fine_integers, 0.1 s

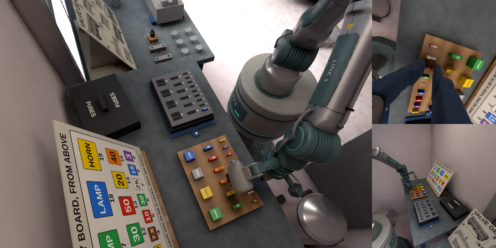R 357 386 907, 26 3 -97, 96 13 26, 21. Camera 602 475 1524, -19 -45 -88, -96 26 7
35727,38633,90676,19409,22273,2936,2121

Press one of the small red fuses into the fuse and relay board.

35603,38648,89994,19414,22274,2938,2121
